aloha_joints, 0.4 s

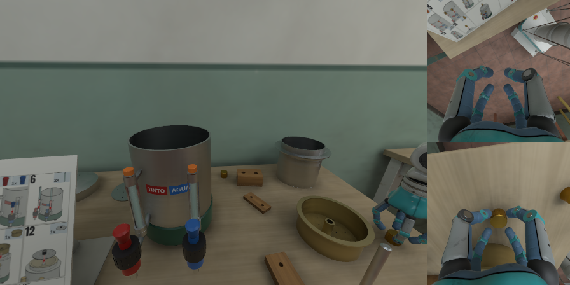R joints 53 98 -123 99 -81 17 78, 177 -611 33, 0 1 -100, -24 97 1, 38, tips 0 -26 123, 26 0 123, 0 26 123, -27 0 123. L joints 61 88 -49 125 -80 92 -42, 354 352 332, 0 -1 -100, -10 -100 1, 30, tips 0 22 123, 22 0 123, 0 -22 123, -22 0 123. Torso joints 502. Base. Camera 156 -47 396, 80 -48 -35, -51 -86 0
[1.058, 1.531, -0.856, 2.190, -1.391, 1.603, -0.741, 0.24, 0.000, 0.022, 0.123, 0.022, 0.000, 0.123, 0.000, -0.022, 0.123, -0.022, 0.000, 0.123, 0.925, 1.708, -2.155, 1.736, -1.411, 0.295, 1.362, 0.30, 0.000, -0.026, 0.123, 0.026, 0.000, 0.123, 0.000, 0.026, 0.123, -0.027, 0.000, 0.123, 0.502, 0.000, 0.000, 0.000]

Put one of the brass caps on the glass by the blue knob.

[1.058, 1.531, -0.856, 2.190, -1.391, 1.603, -0.741, 0.24, 0.000, 0.022, 0.123, 0.022, 0.000, 0.123, 0.000, -0.022, 0.123, -0.022, 0.000, 0.123, 0.913, 1.687, -2.157, 1.720, -1.408, 0.279, 1.367, 0.17, 0.000, -0.018, 0.123, 0.019, 0.000, 0.123, 0.000, 0.016, 0.124, -0.019, 0.000, 0.123, 0.502, 0.000, 0.000, -0.001]
